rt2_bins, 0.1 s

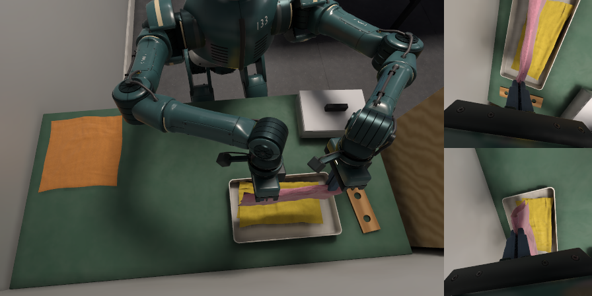R 575 -57 197, 33 -4 -94, -94 13 -33, 3. L 588 125 195, 30 -4 -95, -95 11 -30, 2. Base. Camera 652 -160 798, -34 6 -94, 21 98 -1

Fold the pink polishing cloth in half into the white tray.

0 138 127 127 128 126 128 242 139 126 127 129 124 128 245 128 128 128
